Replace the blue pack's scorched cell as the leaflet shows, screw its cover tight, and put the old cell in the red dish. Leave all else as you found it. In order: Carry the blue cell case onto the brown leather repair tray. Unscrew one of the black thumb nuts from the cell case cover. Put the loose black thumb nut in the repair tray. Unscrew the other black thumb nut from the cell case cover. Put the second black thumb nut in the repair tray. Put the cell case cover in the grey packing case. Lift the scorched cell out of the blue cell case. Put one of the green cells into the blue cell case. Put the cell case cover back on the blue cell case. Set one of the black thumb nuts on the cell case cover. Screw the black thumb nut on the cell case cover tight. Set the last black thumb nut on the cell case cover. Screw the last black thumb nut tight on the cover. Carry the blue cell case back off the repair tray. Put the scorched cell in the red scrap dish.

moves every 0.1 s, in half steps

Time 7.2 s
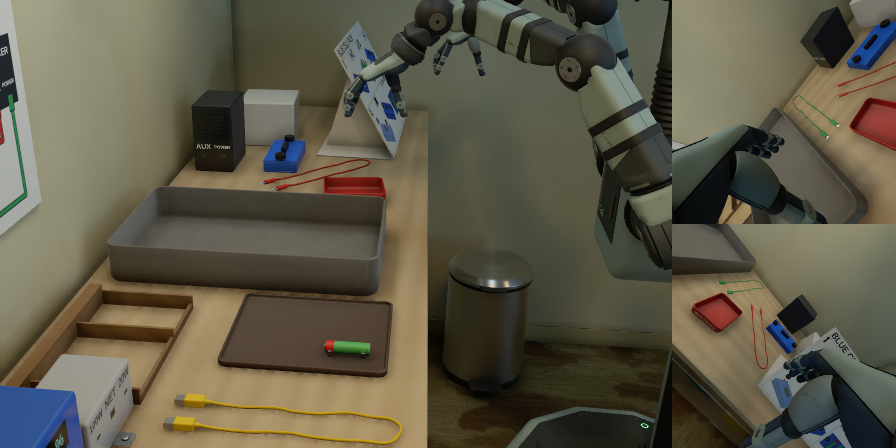C523 R569592688499600500401499514081t513490603i518589604m503590605r489590602e621548632 L518591603500600500599500487081t513510603i518411604m503411605r489410602e597559557

R501498497 L502498496
R501492497 L502494496
R503480498e498482501 L502480499e497484502
R503464498e497464499 L502464499e497464502
R502452496e498456501 L502452496e498458501
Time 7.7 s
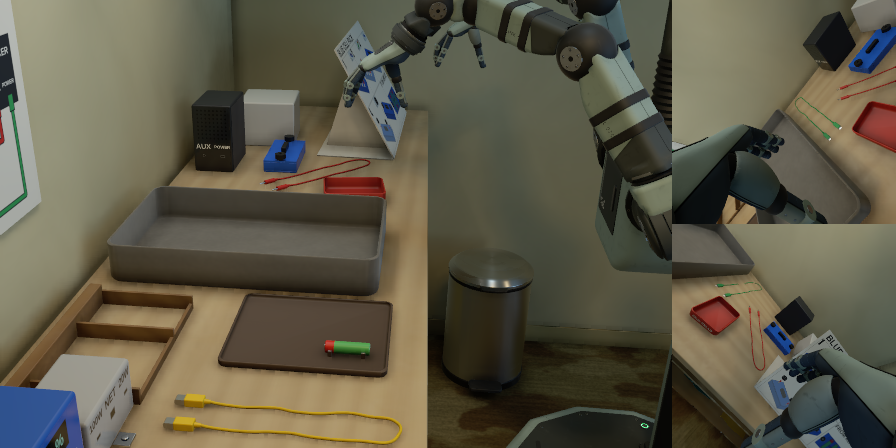C523 R569586688499600499401499514081t513490603i518589604m503590605r489590602e622544632 L518586603500600500599500487081t513510603i518411604m503411605r489410602e598555558

R502448496e502458503 L502448496e499462505
R501450497e500458504 L503452498e499464505
R502456499e499460503 L502456499e498462504
R502464499e496460500 L501464497e496460498
R501476497e492468498 L502478496e494466494
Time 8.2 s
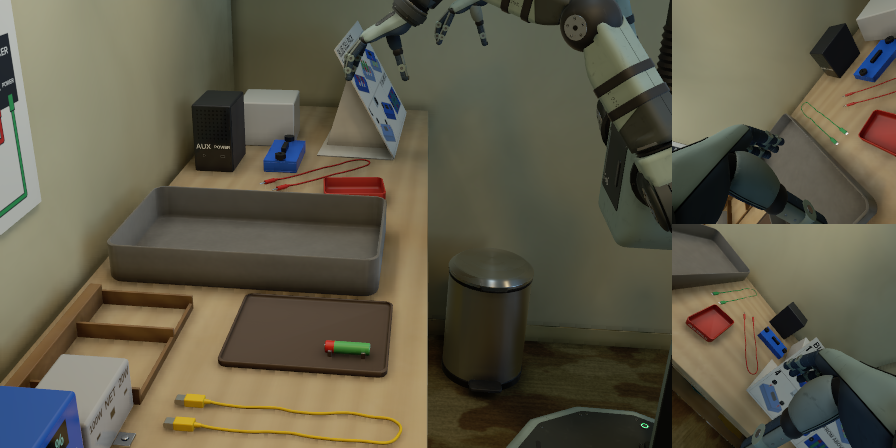C523 R569575688499600499401499513081t513490603i518589604m503590605r489590602e622532632 L518574603500600500599500487081t513510603i518411604m503411605r489410602e598544558

Le495486496
hold
hold
R503498498
hold
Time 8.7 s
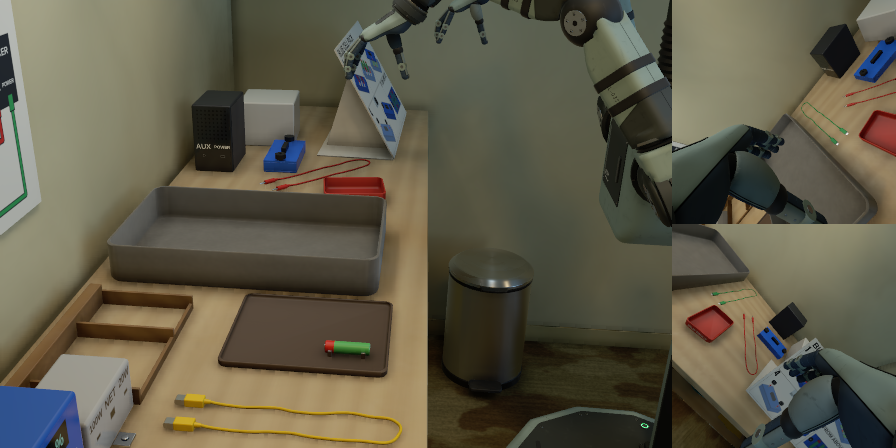C523 R569574688499600499401499514081t513490603i518589604m503590605r489590602e621530632 L518574603500600500599500487081t513510603i518411604m503411605r489410602e597542557

B503501502
B512504508
B525508517
B536511525
B543514530
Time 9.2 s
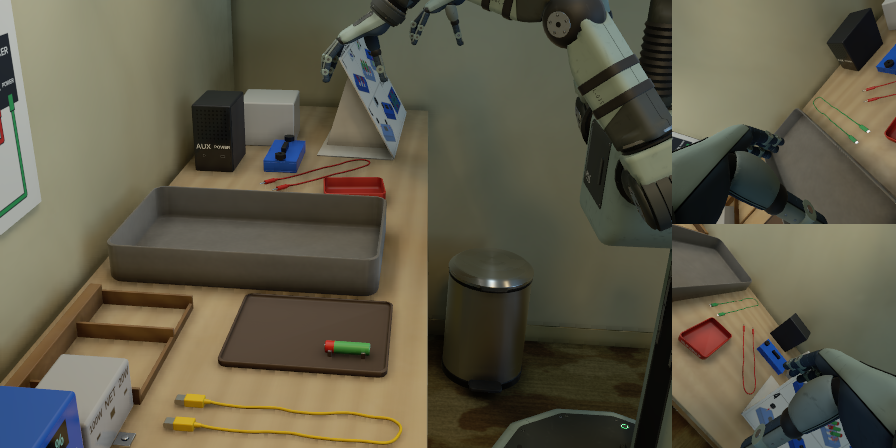C523 R550574680499600499400499508081t513490603i518589604m503590605r489590602e609530628 L504574592500600500600500493081t513510603i518411604m503411605r489410602e588542553

B547515532
B547515531
B542514528
B533511523
B522507516
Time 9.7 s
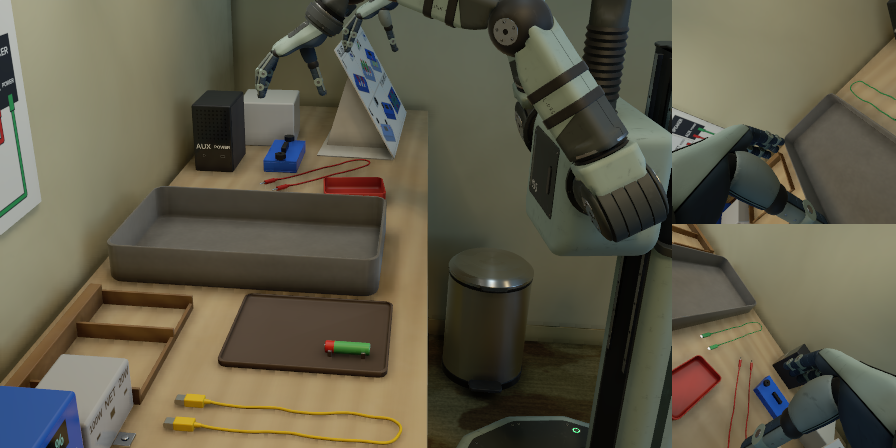C523 R516575663500600500400500497081t513490603i518589604m503590605r489590602e579530617 L480574571500600500600500503081t513510603i518411604m503411605r489410602e568541540

B509503507
hold
hold
hold
hold
